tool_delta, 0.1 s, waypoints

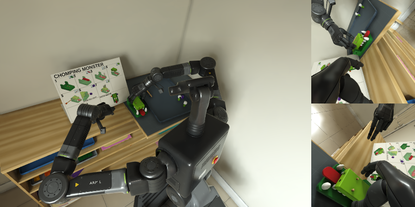R -29 780 830, -13 97 20, -85 0 -53, 72, tips 15 3 124, 24 90 125, 7 90 126, -10 40 66, -22 39 59. L -207 760 640, -33 88 33, -71 0 -70, 96, tips 15 12 123, 24 -106 124, 6 -106 125, -10 -40 66, -21 -39 60. Base. Camera 1663, 8 69 72, 99 -12 0

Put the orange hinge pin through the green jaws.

R496499490500501500494t500505500i500495500m500495500r500500500l501500500 L500500500501500502500t500500500i500500501m500501501r500500500l500500500 B500499500
